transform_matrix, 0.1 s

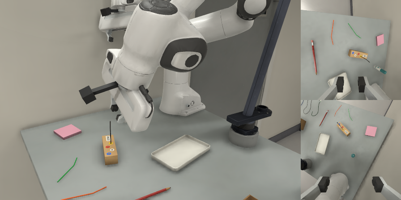R 317 -381 344, 25 34 -91, 52 -84 -17, 80. L 484 -5 216, 16 -41 -90, 3 -91 42, 26. Camera 689 528 476, -45 -81 -37, -87 49 1
right matrix: 0.816 0.520 0.251 0.317 0.431 -0.838 0.336 -0.381 0.385 -0.166 -0.908 0.344; gripper: 0.080
left matrix: 0.987 0.025 0.161 0.484 0.090 -0.908 -0.410 -0.005 0.136 0.419 -0.898 0.216; gripper: 0.026

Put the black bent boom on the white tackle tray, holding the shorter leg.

left matrix: 0.974 -0.101 0.202 0.478 0.008 -0.880 -0.476 -0.014 0.226 0.465 -0.856 0.206; gripper: 0.023
